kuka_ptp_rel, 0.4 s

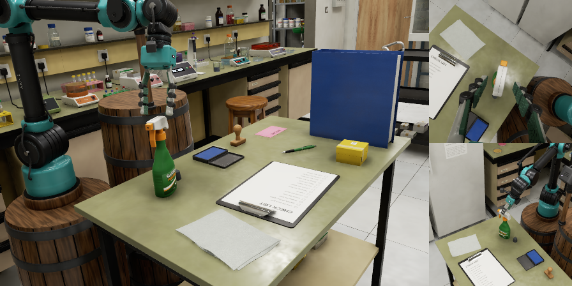R joints -113 1 95 -20 90 89, 93 457 248, 31 14 -94, 41 -91 0, 60. Camera 696 1206 494, -69 -63 -35, -66 75 -6

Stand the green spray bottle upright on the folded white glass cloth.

PTP_REL {A1 -0.05, A2 0.57, A3 4.07, A4 -0.05, A5 0.05, A6 0.04}
GRIP(52.1)
